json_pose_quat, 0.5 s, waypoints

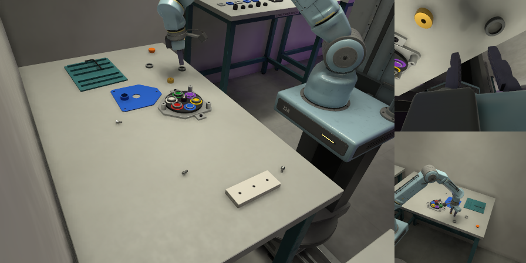R 424 -373 65, -15 9 -98, -50 -87 -1, 38. Base. Camera 924 502 543, -44 -65 -62, -85 52 6
{"arm": {"position": [0.424, -0.373, 0.065], "rotation": [0.026, -0.962, 0.258, 0.085], "gripper": 0.038}, "base": [0.000, 0.000, 0.000]}

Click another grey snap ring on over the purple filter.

{"arm": {"position": [0.396, -0.409, 0.037], "rotation": [0.039, -0.956, 0.257, 0.136]}}
